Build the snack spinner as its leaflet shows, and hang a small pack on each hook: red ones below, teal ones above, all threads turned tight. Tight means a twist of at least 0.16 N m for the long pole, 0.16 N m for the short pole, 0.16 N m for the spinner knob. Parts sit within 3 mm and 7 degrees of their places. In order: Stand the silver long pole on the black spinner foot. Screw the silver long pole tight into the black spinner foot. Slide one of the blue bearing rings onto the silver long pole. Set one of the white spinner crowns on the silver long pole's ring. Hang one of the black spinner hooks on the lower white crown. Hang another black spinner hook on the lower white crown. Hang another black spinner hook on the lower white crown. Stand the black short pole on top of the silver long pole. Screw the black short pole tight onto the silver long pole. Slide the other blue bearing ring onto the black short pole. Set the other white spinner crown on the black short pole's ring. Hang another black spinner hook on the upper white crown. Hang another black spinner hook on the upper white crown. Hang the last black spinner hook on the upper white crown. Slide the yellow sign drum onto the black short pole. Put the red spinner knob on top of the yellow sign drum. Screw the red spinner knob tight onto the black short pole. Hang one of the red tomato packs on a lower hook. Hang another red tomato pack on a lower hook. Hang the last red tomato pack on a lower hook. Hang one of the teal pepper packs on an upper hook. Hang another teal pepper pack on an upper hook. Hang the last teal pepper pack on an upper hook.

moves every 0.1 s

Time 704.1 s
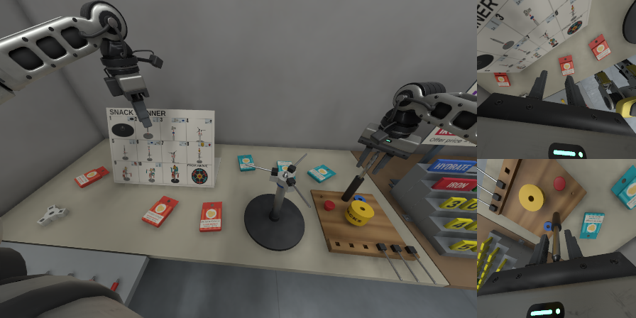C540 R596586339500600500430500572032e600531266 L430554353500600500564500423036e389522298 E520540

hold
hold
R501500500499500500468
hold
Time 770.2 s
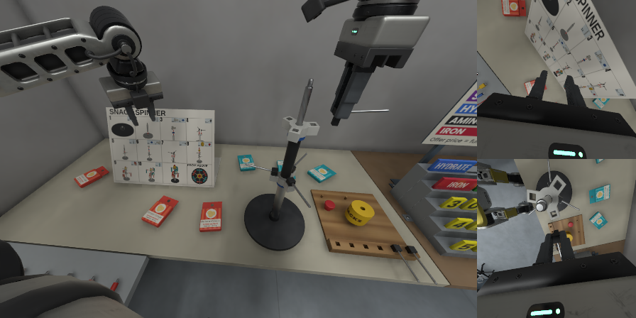C540 R540529318500600500510500600015e587495264 L428553356473591532577500564036e387518295 E520540

R484481507501486500500e480488505
R493492503e490491500
R499497501
R501500501500500500500
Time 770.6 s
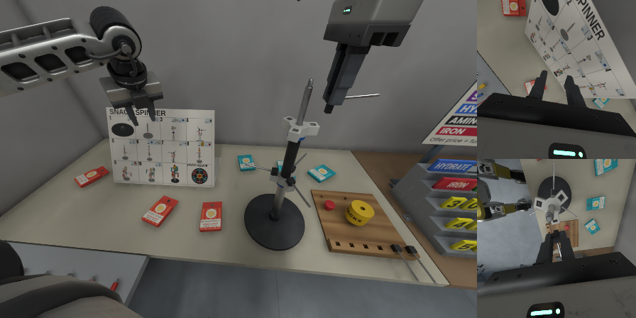C540 R538526319500600500501500600015e581492265 L428553356473591532577500564036e387518295 E520540

hold
R499501500
R497502500
R494504500
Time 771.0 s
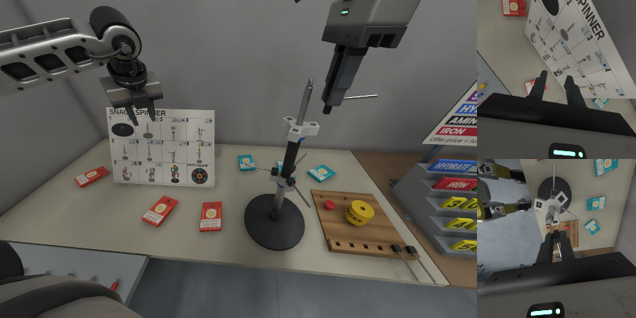C540 R537526319500600500501500600015e581492266 L428553356473591532577500564036e387518295 E520540

R491507501
R489510501499499500500
R492510500
R496509500
